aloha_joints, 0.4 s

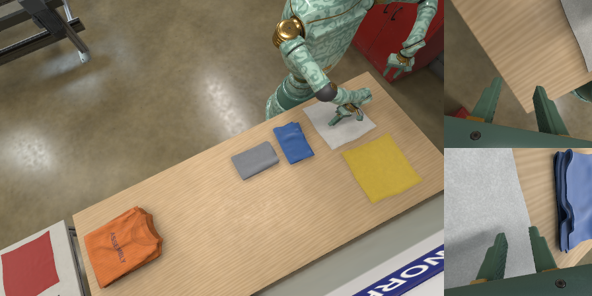R joints 77 -4 -121 74 113 -118 126, 398 -88 862, 6 -62 -78, -1 -78 62, 30. L joints 43 72 -59 131 95 -97 41, 330 295 963, 6 -6 -100, -70 -71 0, 42. Torso joints 409. Base. Camera 738 -822 2189, -36 8 -93, 45 89 -9
[0.755, 1.249, -1.037, 2.285, 1.664, -1.692, 0.713, 0.38, 1.341, -0.064, -2.105, 1.287, 1.974, -2.059, 2.196, 0.27, 0.409, 0.000, 0.000, 0.000]

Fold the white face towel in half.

[0.838, 1.072, -1.074, 2.158, 1.716, -1.830, 0.779, 0.38, 1.361, 0.031, -2.016, 1.359, 1.905, -2.003, 2.014, 0.30, 0.409, 0.000, 0.000, 0.000]
